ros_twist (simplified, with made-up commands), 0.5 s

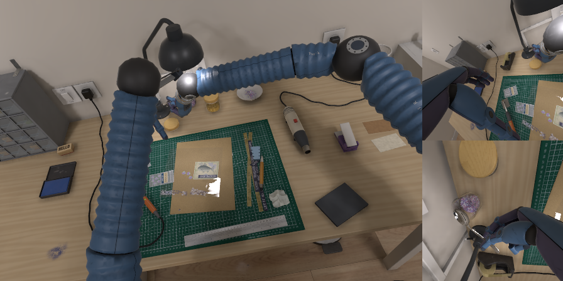R 1096 -300 843, 95 -6 -30, -29 7 -95, 0, tips 15 32 144, 24 47 142, 6 46 142, -10 36 57. L 889 -68 1033, 0 0 -100, -100 0 0, 116, tips 15 27 139, 23 -111 142, 6 -111 142, -11 -112 137. Camera 358 172 1574, 49 -42 -77, -77 -61 -16

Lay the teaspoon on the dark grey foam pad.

right_twist: {linear: {x: -0.002, y: -0.007, z: 0.014}, angular: {x: 0.64, y: -0.02, z: -0.02}}
right_gripper: {position: 0.000}
right_thumb: {thumb_x: 0.000, thumb_y: 0.000, thumb_z: 0.000}
right_index: {index_x: 0.000, index_y: 0.000, index_z: 0.000}
right_middle: {middle_x: 0.000, middle_y: 0.000, middle_z: 0.000}
right_ring: {ring_x: 0.000, ring_y: 0.000, ring_z: 0.000}
left_twist: {linear: {x: 0.000, y: 0.001, z: 0.000}, angular: {x: 0.00, y: 0.00, z: 0.00}}
left_gripper: {position: 0.116}
left_thumb: {thumb_x: 0.000, thumb_y: 0.000, thumb_z: 0.000}
left_index: {index_x: 0.000, index_y: 0.000, index_z: 0.000}
left_middle: {middle_x: 0.000, middle_y: 0.000, middle_z: 0.000}
left_ring: {ring_x: 0.000, ring_y: 0.000, ring_z: 0.000}
